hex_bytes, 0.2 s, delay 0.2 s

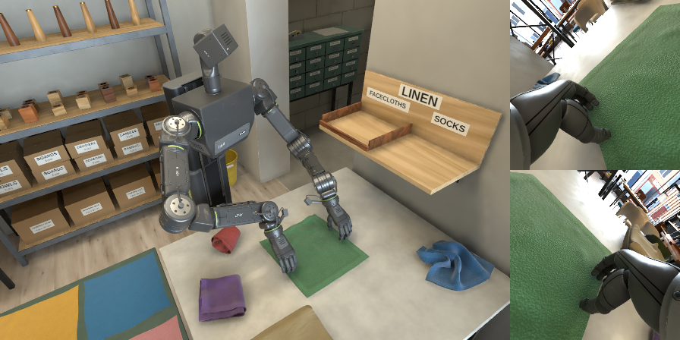R 43 887 673, 0 100 1, 55 1 -84, 43, tips 12 12 104, 17 67 105, 3 67 105, -11 68 102, -23 69 92. L 237 886 793, 0 100 0, -53 0 85, 43, tips 12 -12 105, 18 -67 106, 3 -67 105, -11 -68 102, -23 -70 92. Base. Camera 907, -4 58 81, 100 8 0

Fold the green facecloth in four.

7FA80580C80080080077E80080080080080080080080080080080080080080080080380181380080080077E800800800800800800800800800800800800800800800800800800
